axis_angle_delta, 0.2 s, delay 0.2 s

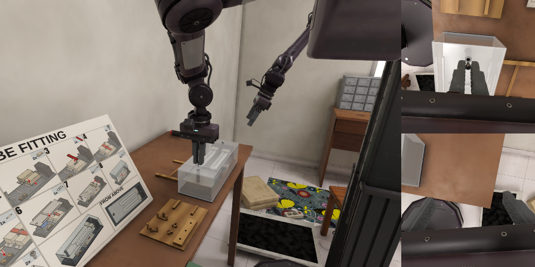R 332 -288 153, 40 11 -91, 26 -97 0, 104. L 397 139 127, 0 0 -100, 100 1 0, 8. Base. Camera 137 723 454, 37 -86 -35, -91 -41 2

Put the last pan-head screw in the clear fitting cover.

right position: 0.0 0.0 0.0
left position: 0.1 0.0 -1.4; rotation: -0.47 0.88 -0.01 0.5; gripper: 0.0
base: 0.0 0.0 0.0
